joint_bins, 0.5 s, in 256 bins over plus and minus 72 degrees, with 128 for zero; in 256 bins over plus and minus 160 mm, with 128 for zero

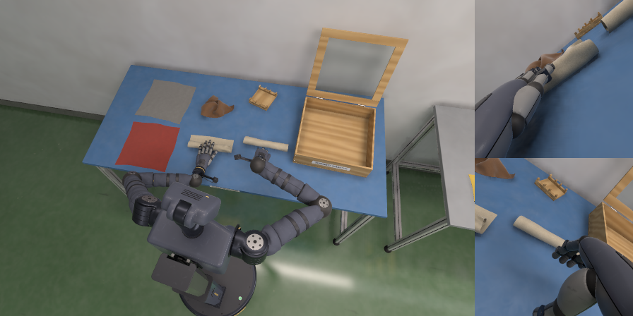R joints 78 42 -80 120 48 -82 79, 521 -101 994, 2 10 -99, 100 1 2, 80, tips 15 -1 125, 21 95 126, 4 95 125, -12 94 122, -27 95 107. L joints 38 47 -80 112 -25 -71 97, 538 188 820, 52 6 -85, -85 -10 -52, 30, tips 56 -104 74, 27 -144 96, 4 -153 102, -17 -145 97, -40 -124 84. Torso joints 703. Base. Camera -147 -277 2341, 43 18 -88, 33 -94 -4

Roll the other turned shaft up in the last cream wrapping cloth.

128 128 128 128 128 128 128 214 128 128 128 128 128 128 128 128 128 128 128 128 128 128 128 130 127 129 125 131 131 127 77 127 128 128 128 129 129 128 128 128 128 128 128 128 128 128 128 128 128 128
